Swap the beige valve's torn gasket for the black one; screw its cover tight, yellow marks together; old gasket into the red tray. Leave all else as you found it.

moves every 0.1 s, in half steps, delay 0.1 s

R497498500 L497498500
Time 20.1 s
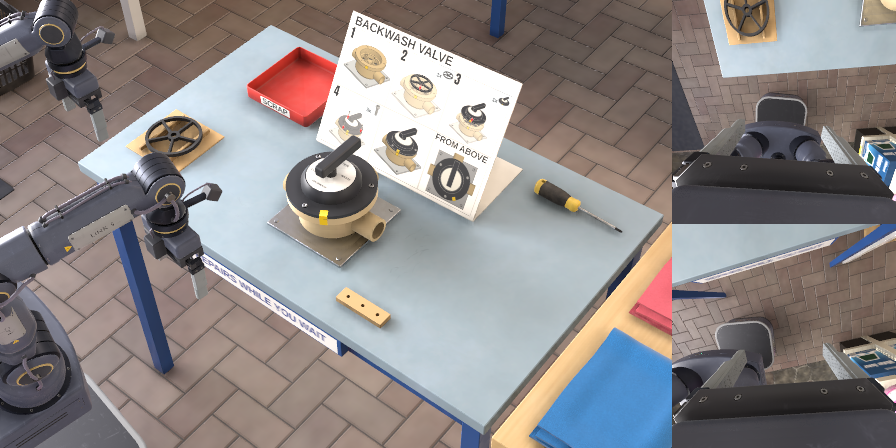C547 R417839536500600500565500424110e350791497 L366816614500600500565500424110e295790614

R497496500 L497496500
R497490500e500490500 L497490500e500490500
R497480500e500480500 L496480499e497480500
R496470499e498470499 L497470498e497468500
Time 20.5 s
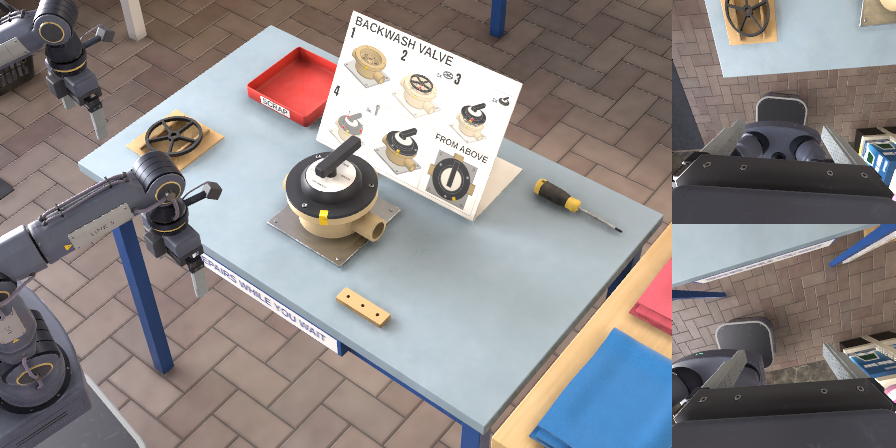C547 R417838536500600500565500424110e350791497 L366815614500600500565500424110e295790613

R496460499e498462499 L498462499e500462500
R498452499e500458500 L497454500e503458500
R498446499e502458501 L497446500e504458495
R497444500e502456501 L497444500e501454488
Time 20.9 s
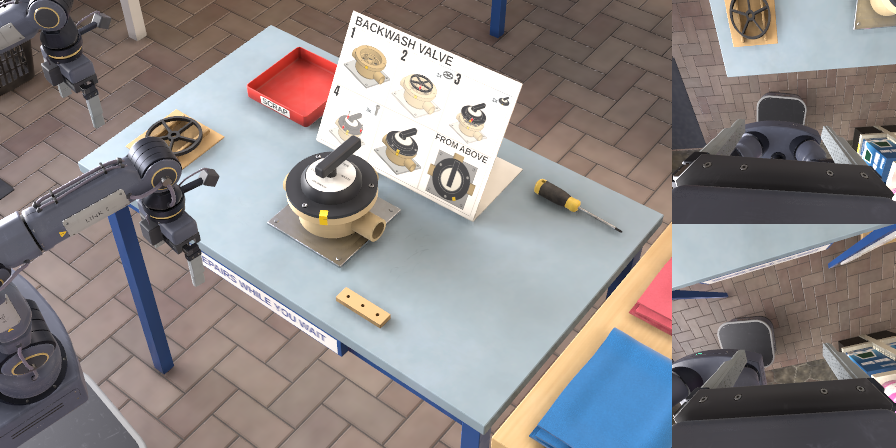C547 R417829536500600500565500424110e350783497 L366806614500600500565500424110e295782613

R497450500e500454500 L497450498e500454497
R497452500e500454500 L496452499e498454499
R497454500e500456500 L496454502e499456502
R497454500e500456500 L497454500e499456502
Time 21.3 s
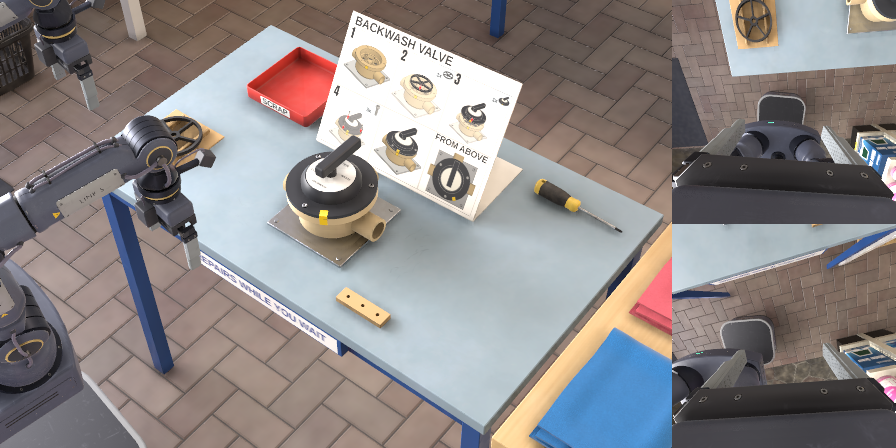C547 R416818536500600500565500424110e350773497 L366795614500600500565500424110e296772612

R498456499e499456502 L497456500e499456502
R498454499e499456502 L498454499e500456497
R497450500e500454500 L498452499e498454499
R496452499e500456500 L496452499e498456499
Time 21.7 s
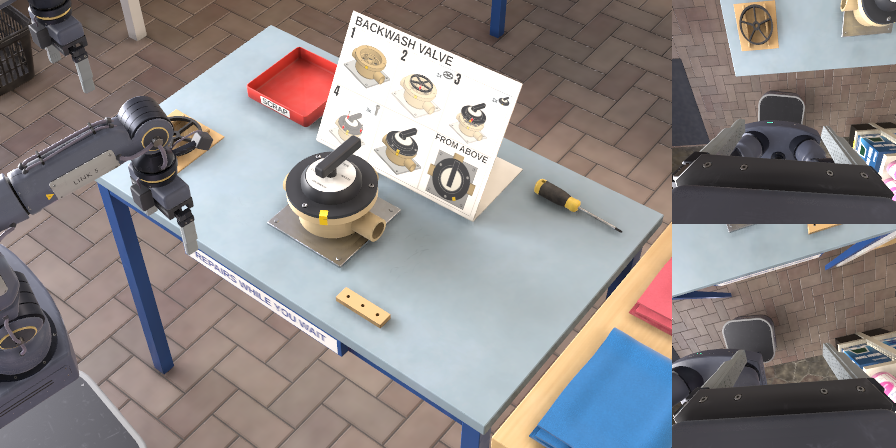C547 R417809536500600500565500424110e350764497 L366786613500600500565500424110e296763612

R496452499e500456500 L494452501e498454499
R497454500e500456500 L496454499e500456500
R497454500e500456500 L497454500e500456503
R497456500e500456500 L497456500e500458503
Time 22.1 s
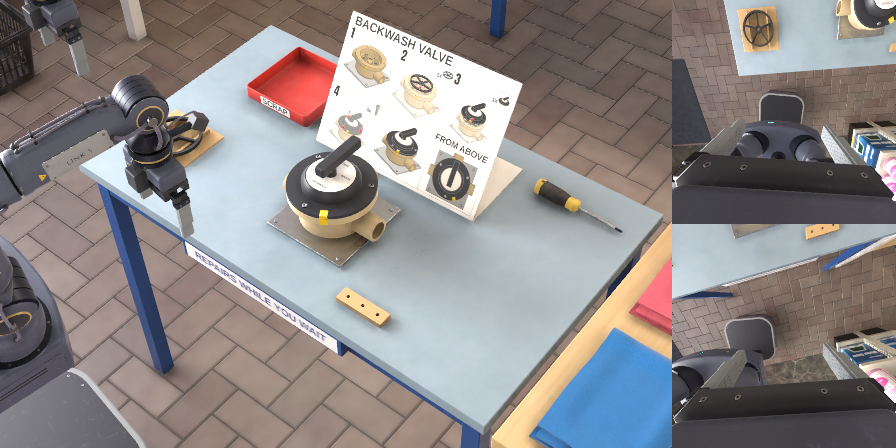C547 R417799536500600500565500424110e350754497 L366776613500600500565500424110e296753612

R496452499e500456500 L497452500e500456497
R496450499e500454500 L496450499e500454497
R497452500e499454502 L497454498e499456502
R497454500e499456502 L497454500e500456503
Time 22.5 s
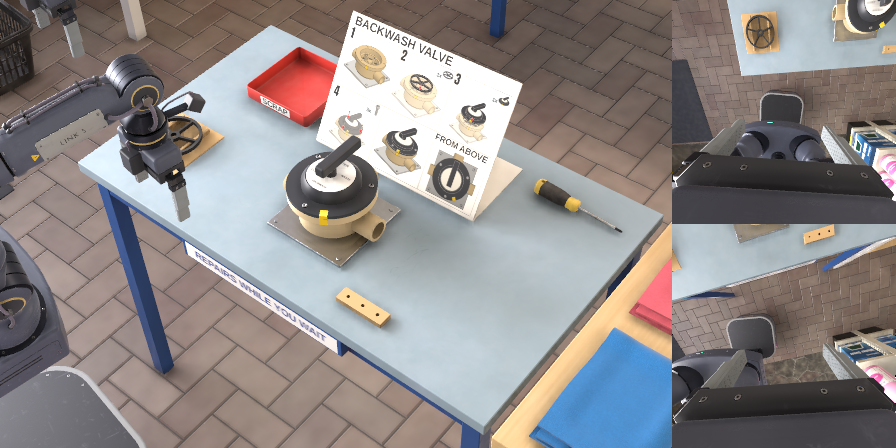C547 R417789536500600500565500424110e350744497 L366766613500600500565500424110e296743612

R497454500e500456500 L497454500e500456500
R496454499e500456500 L496452499e500456500
R497458498e498456499 L496458499e499458509
R497466500e498456499 L497466500e495458511
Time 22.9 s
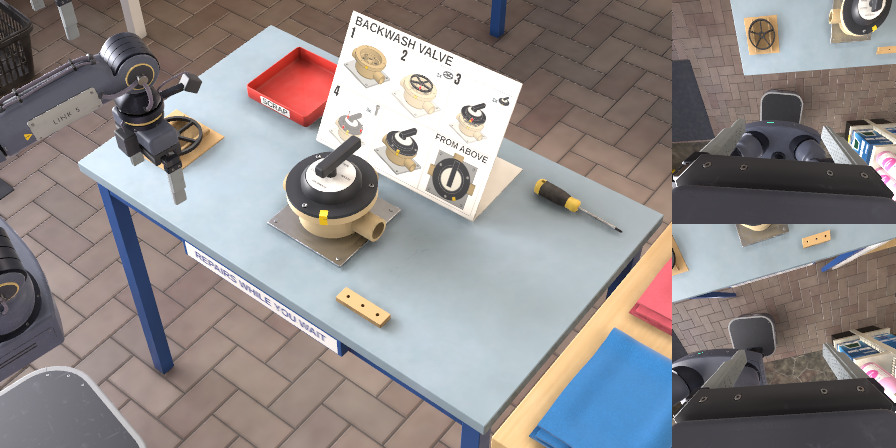C547 R417780536500600500565500424110e350735497 L366757613500600500565500424110e296734612

R497476500e498466499 L497476500e495466506
R496486499e498482499 L496486499e497482500
hold
hold
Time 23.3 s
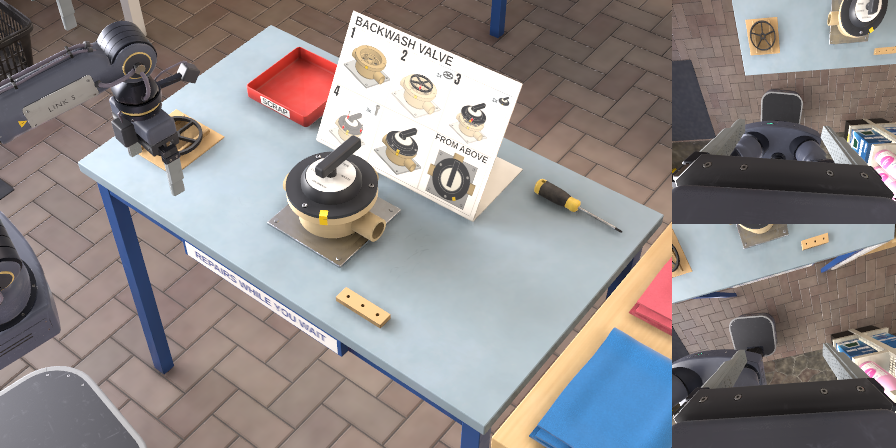C547 R417776536500600500565500424110e350728497 L366753614500600500566500424110e295727614

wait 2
B501499499
B504497497
B509493495
B514488491
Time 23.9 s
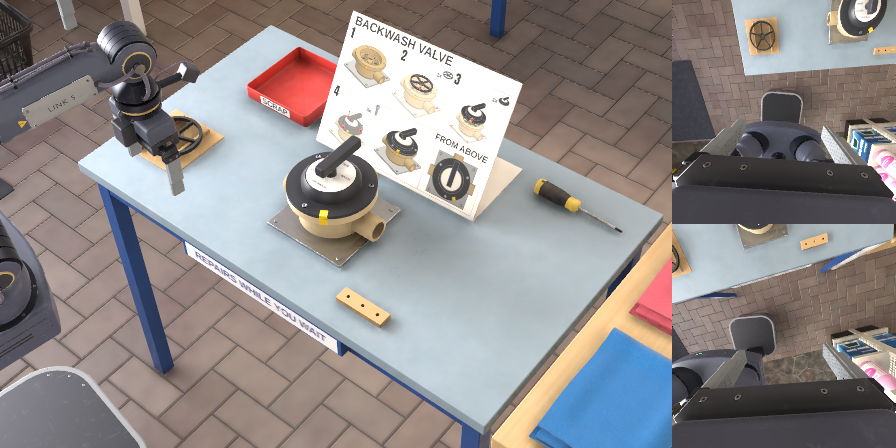C547 R417775536500600500565500424110e350728496 L367752613500600500565500424110e296727614

B519483487
B524479484
B529475482
B532472479
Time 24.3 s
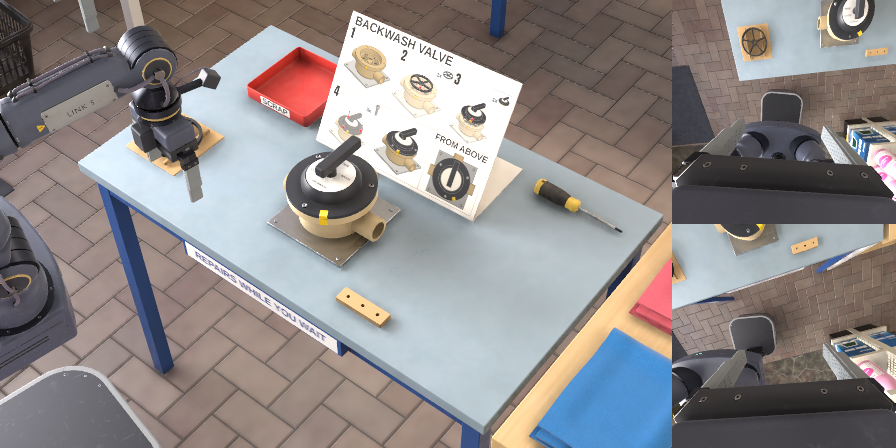C547 R426775531500600500562500422110e359728494 L379752611500600500562500422110e308727613

B536468476
R498498499 B540464473
B544461471
B547458468
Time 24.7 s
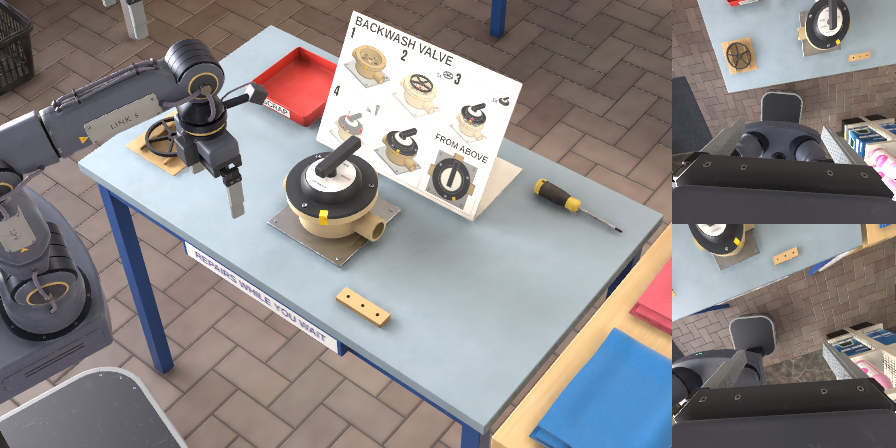C547 R445775522500600500557500418110e374728490 L402752604500600500557500418110e332727612

B550456467
B552453465
B552453465
B553452464
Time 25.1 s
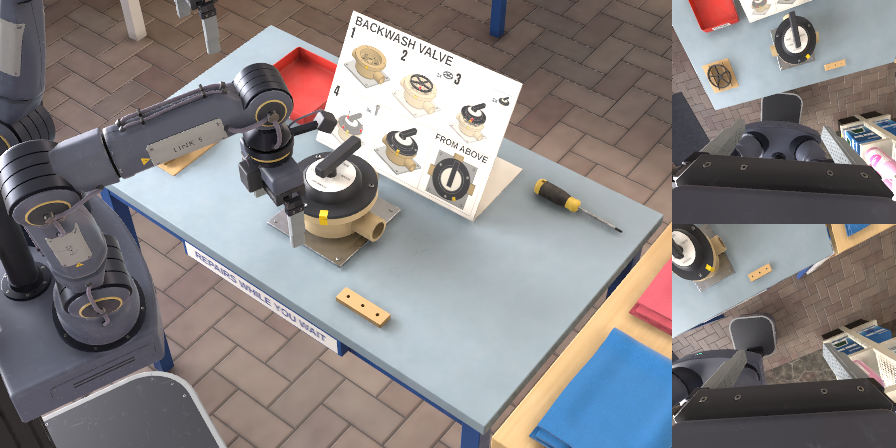C547 R470776507500600500549500413110e396728481 L436753593500600500549500413110e366727607

B555451464
B556450463
B556450463
B555450463
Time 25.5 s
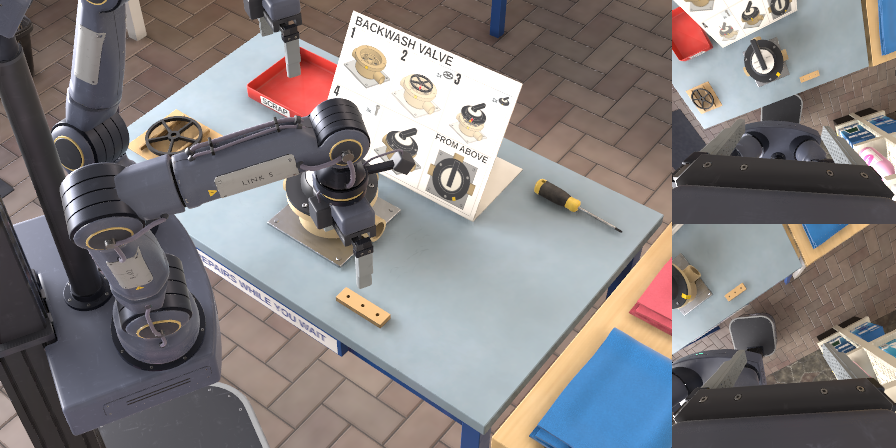C547 R495776487500600500539500408110e419728469 L470752576500600500539500408110e403727598

B553452464
B553452464
B551455466
B549456467
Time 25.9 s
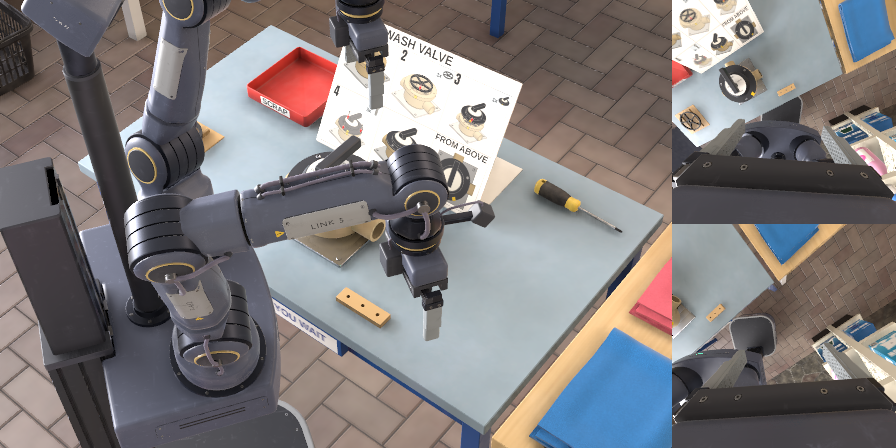C547 R517776464500600500529500404110e440728455 L503752555500600500529500404110e438727584

B547458468
B544461471
B542463473
B537467476
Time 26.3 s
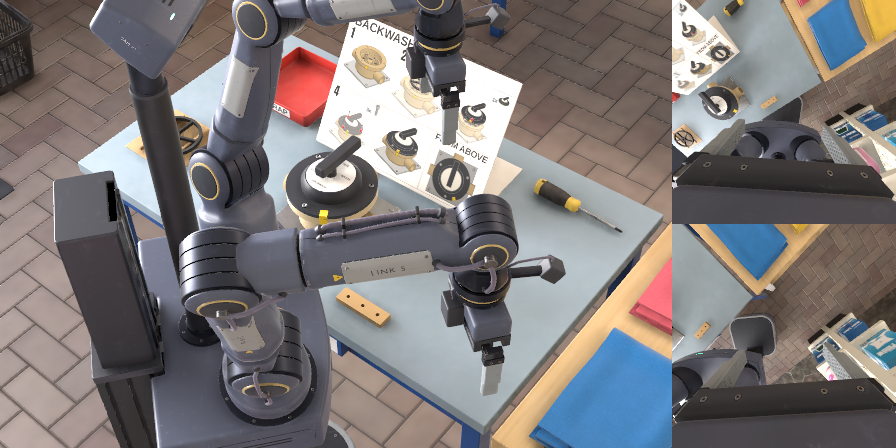C547 R533776445500600500521500402110e457728441 L526753537500600500521500402110e467727570

B532472478
B529475480
B525479484
B520483488
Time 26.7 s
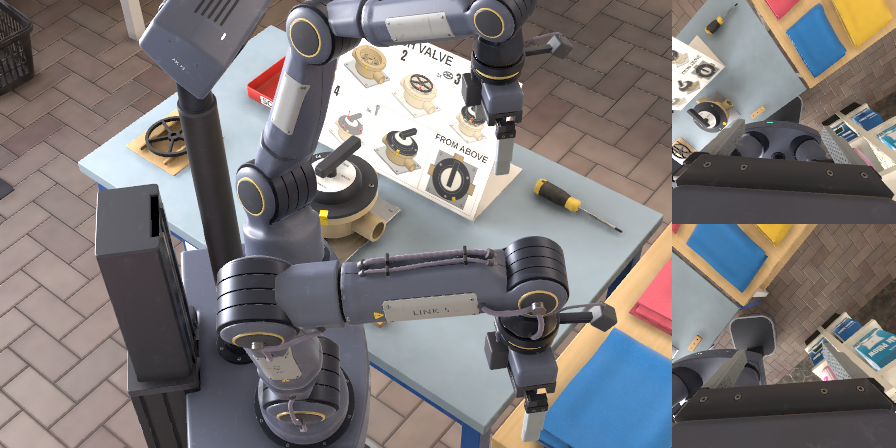C547 R546775427500600500513500401110e468728430 L546752519500600500513500401110e487727558

B515487491
B509492493
L495498504 B504496497
hold
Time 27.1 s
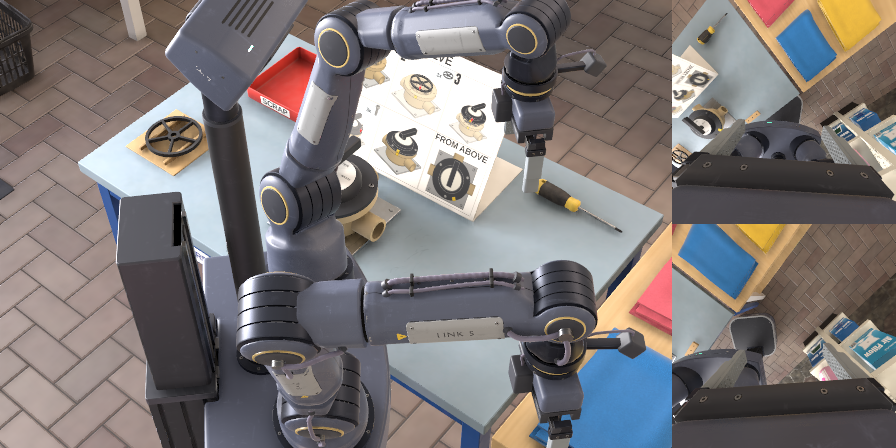C547 R551776419500600500510500401110e474728425 L554752511500600500510500401110e496727552

hold
hold
hold
L502508511500502500500
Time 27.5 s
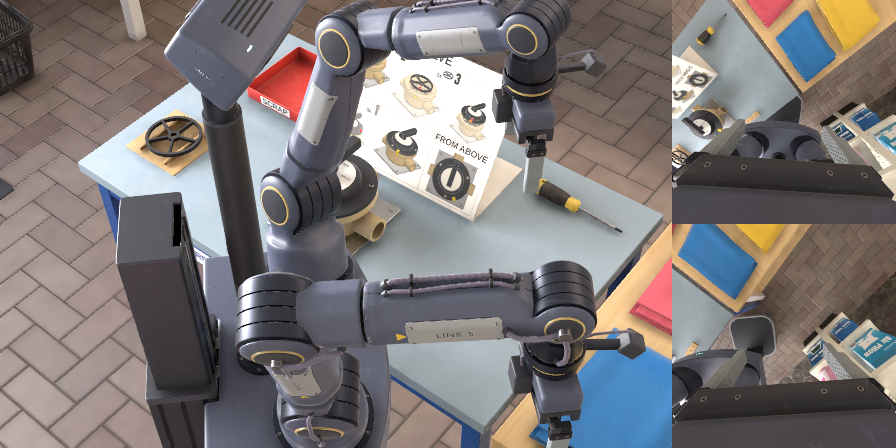C547 R551775419500600500510500401110e474728425 L554752511500600500510500401110e496727552

L505518524500504500460
L514534542500508500460
L522548555500512500460
L528560567498514499500
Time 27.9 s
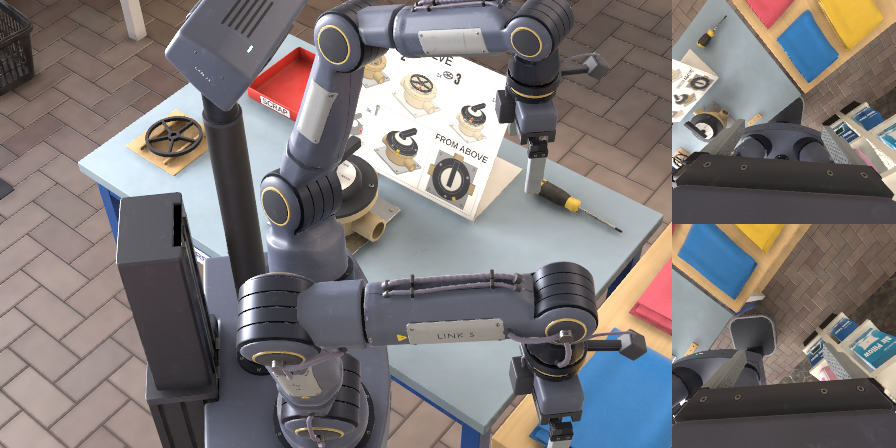C547 R551776419500600500510500401110e474728425 L556757515499600500507500400110e495727555

L530564571498514499500
L532568575501514498460
L532568575501514498472
L532568575500516500500
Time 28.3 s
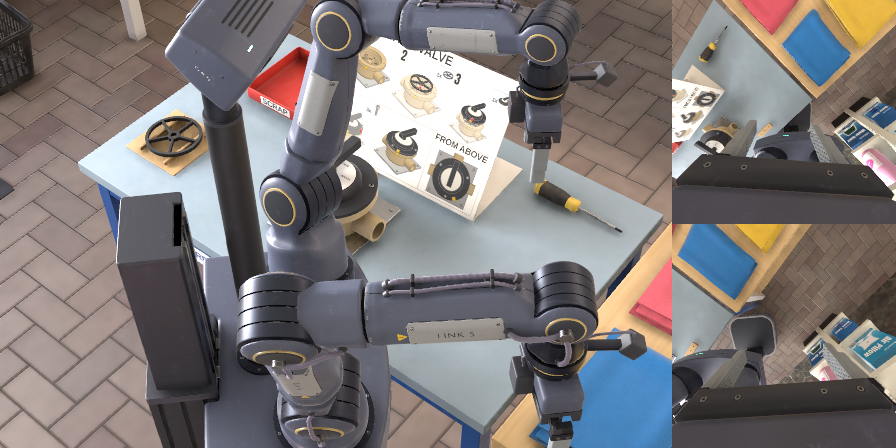C547 R551775419500600500510500401110e474728425 L563770530500600500497500400070e494727563

L532566575500516500500
L530566574501516498500
L530568574501514498500
L532568572500514500500
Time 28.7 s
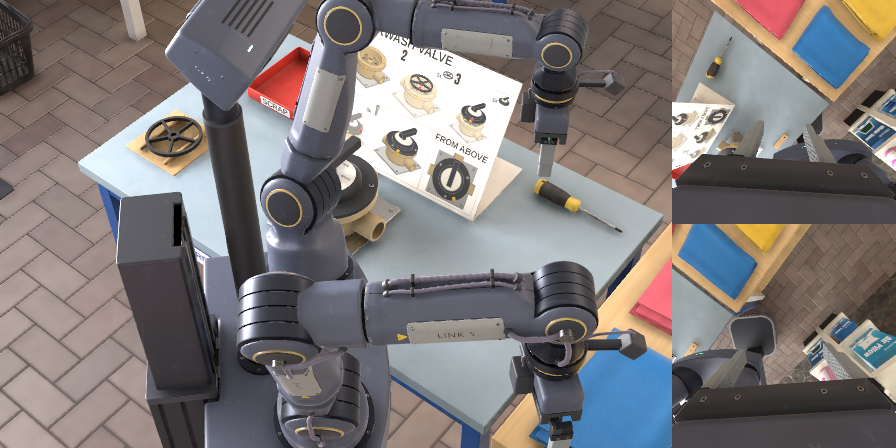C547 R551776419500600500510500401110e474728425 L570785546500600500485500401057e495728568

L533568573500514500500
L533568573498516499500
L530568574500516497500
L532568575501514498500
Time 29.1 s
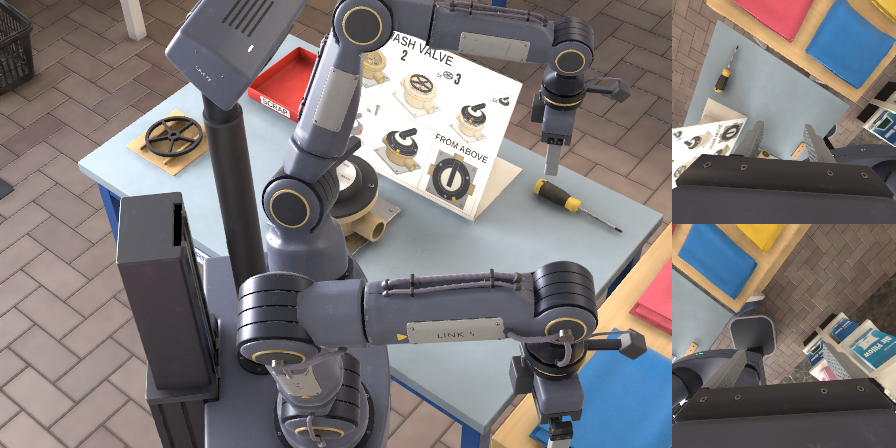C547 R551775419500600500510500401110e474728425 L578800561499600499474499403057e501731572

L533568573501514498500
L533568573500516500500
L532568575500516500500
L532570572501514498500
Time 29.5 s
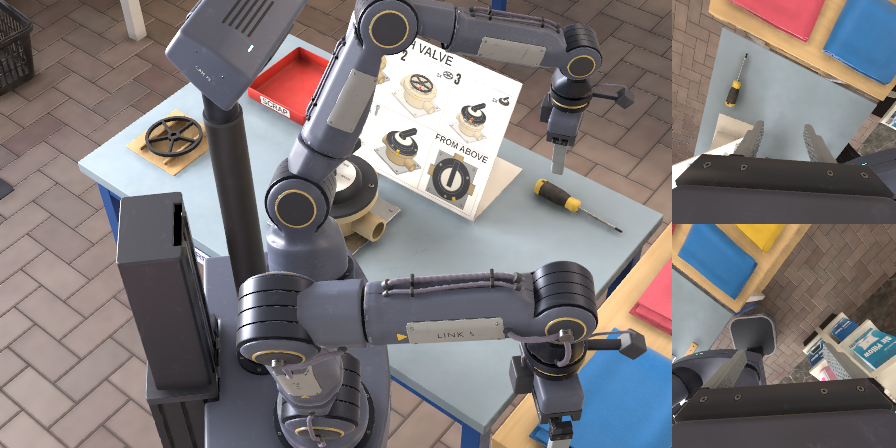C547 R551775419500600500510500401110e474728425 L585815577499600500464499407057e509736575

L531572567501514498500
L527576564501516498500
L525578560501516498500
L525582558501514498500
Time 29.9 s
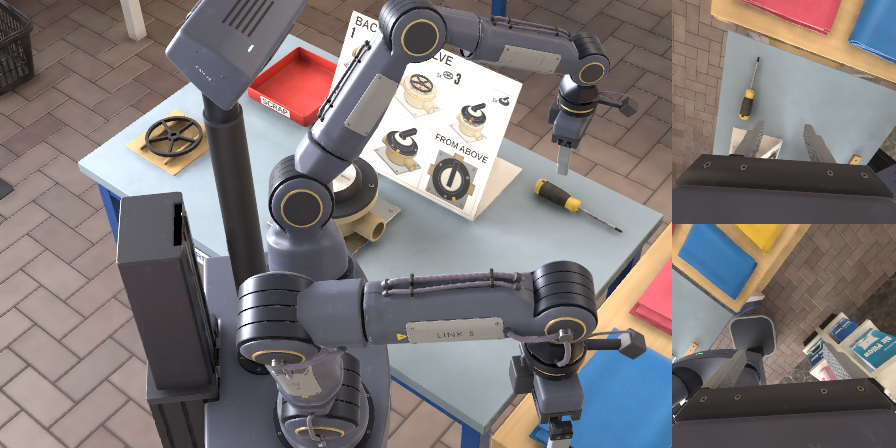C547 R551775419500600500510500401110e474728425 L591829590499600500455500411057e519744581

L526586556498514499500
L526584556498514499500
L525586558501516498500
L524578552501514498500
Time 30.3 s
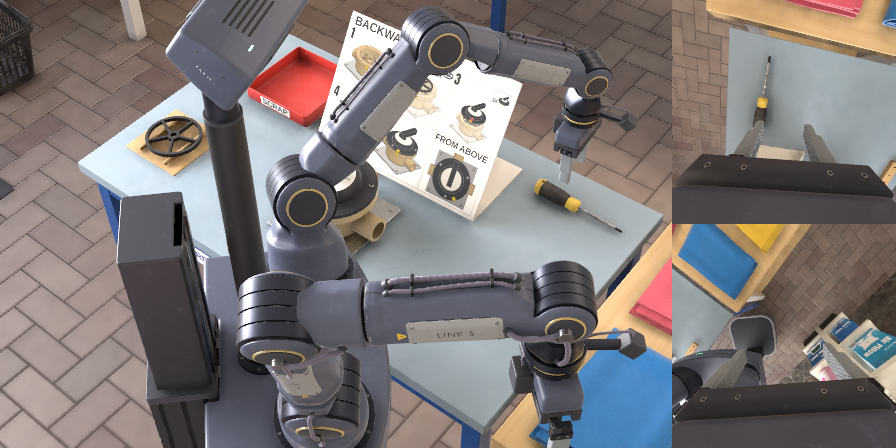C547 R551775419500600500510500401110e474728425 L597849604499600499444499417057e529757587

L519570546501512498500
L514550532501510498500
L508530520
L505512511
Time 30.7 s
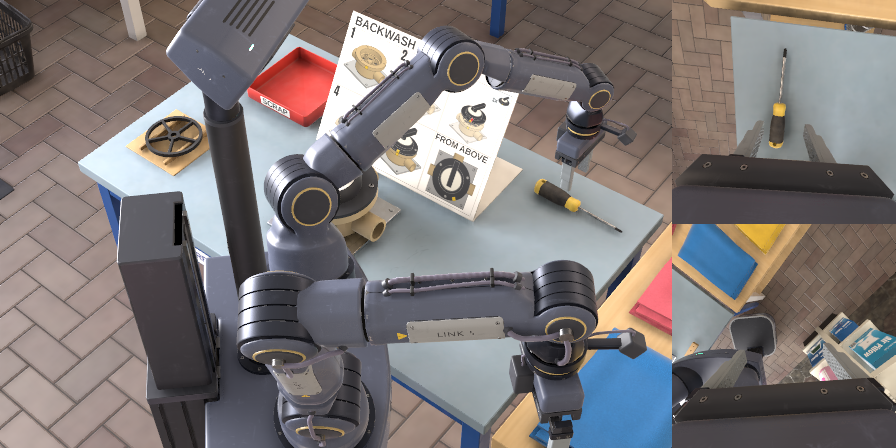C547 R551775419500600500510500401110e474728425 L601863613500600500437500422057e535770592

L500502503
hold
hold
hold
